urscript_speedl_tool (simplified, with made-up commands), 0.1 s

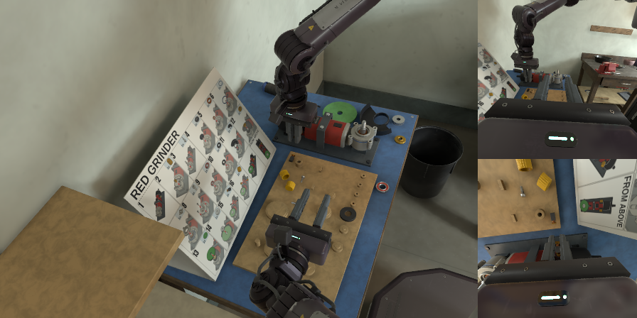R 53 835 793, 0 100 0, -88 0 47, 9. L 70 685 480, 43 0 90, 90 0 -43, 30. Base. Camera 898, -9 75 66, 99 12 0

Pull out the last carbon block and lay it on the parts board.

right: speedl(in_tool([0.027, -0.069, -0.066, -0.04, 0.02, 1.55]), a=5)
right: rq_move(240)
left: speedl(in_tool([0.000, 0.000, 0.000, 0.00, 0.00, 0.00]), a=5)
left: rq_move(186)
set_base([0.000, 0.000, 0.00])
